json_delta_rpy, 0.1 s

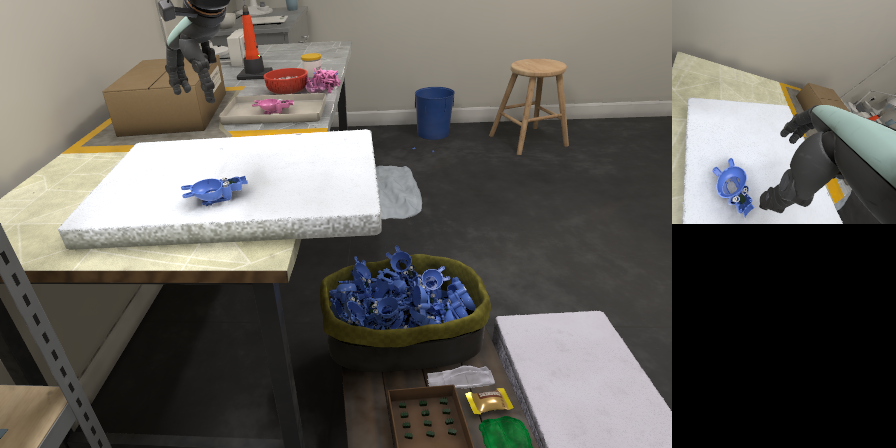R 630 -14 976, 0 0 -100, 76 -65 0, 80, tips 15 -1 124, 25 94 125, 5 94 125, -11 40 66, -27 38 59. Base. Camera 286 829 1218, 11 -84 -52, -99 -9 -7

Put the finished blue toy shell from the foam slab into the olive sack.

{"arm": {"position": {"x": 0.0, "y": 0.0, "z": -8.7}}}
